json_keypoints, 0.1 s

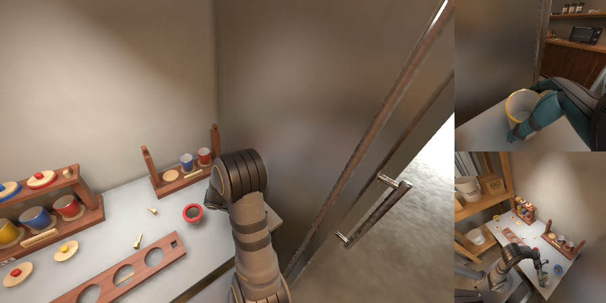R 308 -216 66, 26 -59 -76, -92 -40 0, 81, tips 13 -10 103, 20 88 105, 5 88 106. Base. Camera 12 112 710, 66 -42 -62, -54 -84 0
{"arm": {"points": [277.6, -144.7, 157.8, 354.6, -196.1, 66.3, 262.2, -236.1, 66.5], "thumb": [12.9, -9.7, 103.4], "index": [20.4, 88.1, 104.6], "middle": [5.0, 88.0, 105.6]}, "base": [0.0, 0.0, 0.000]}

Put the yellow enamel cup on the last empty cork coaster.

{"arm": {"points": [278.1, -144.9, 156.0, 355.0, -196.2, 64.5, 262.7, -236.2, 64.6], "thumb": [13.0, -9.2, 103.6], "index": [20.3, 87.9, 104.6], "middle": [4.9, 88.2, 105.5]}, "base": [0.1, 0.1, 0.000]}
